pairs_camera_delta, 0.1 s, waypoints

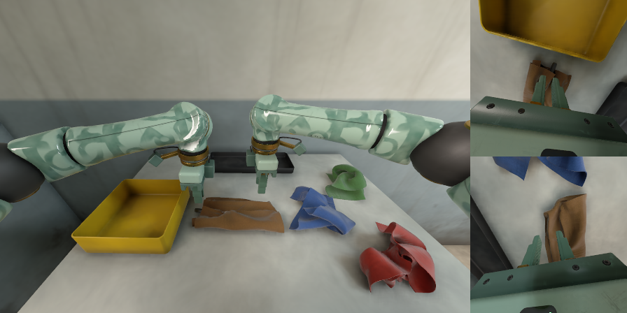R 76 84 465, 0 85 53, 1 53 -85, 30. L -100 110 436, -3 85 52, -1 -52 85, 13. Base. Head 0 32. Camera 1243, 0 -85 -52

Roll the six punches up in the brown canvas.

R: position x=+0 y=+0 z=+0 rotation rx=+0.7 ry=+0.2 rz=+0.0 | L: position x=-13 y=+4 z=+7 rotation rx=+0.0 ry=-1.8 rz=+3.0 grip=-5 | base forward=+0 left=+0 turn_left=+0.0 | head pan=-0.1 tilt=+0.0
